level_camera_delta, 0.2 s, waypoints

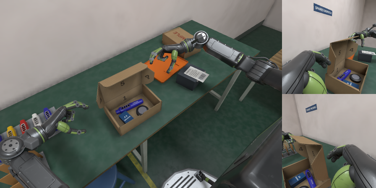R 75 505 589, -50 62 -60, -87 -34 36, 75, tips 15 2 124, 24 92 126, 6 92 125, -10 40 66, -21 39 60. L -234 524 318, 72 64 28, 1 39 -92, 75, tips 15 -2 124, 24 -92 125, 6 -92 125, -10 -40 67, -21 -39 59. Base. Camera 1445, -2 77 64, 100 3 0

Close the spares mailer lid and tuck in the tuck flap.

R480500520487495516499t500500501i500500500m500500500r500500500l500500500 L490480550510493484499t500500500i500500500m500500500r500500500l500500500 B500500500
